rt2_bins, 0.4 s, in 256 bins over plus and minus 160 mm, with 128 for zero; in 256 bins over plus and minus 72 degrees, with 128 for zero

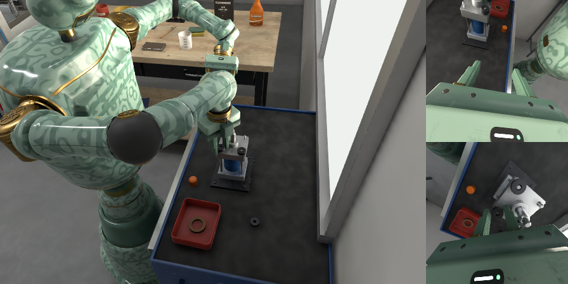R 424 -27 143, -1 0 -100, 66 75 0, 30. L 363 225 152, -1 -77 -64, -100 0 1, 70. Base. Camera 575 -636 795, -19 68 -71, 97 22 -5

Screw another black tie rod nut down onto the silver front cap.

0 129 128 128 129 128 220 186 128 128 128 128 128 128 93 128 128 128
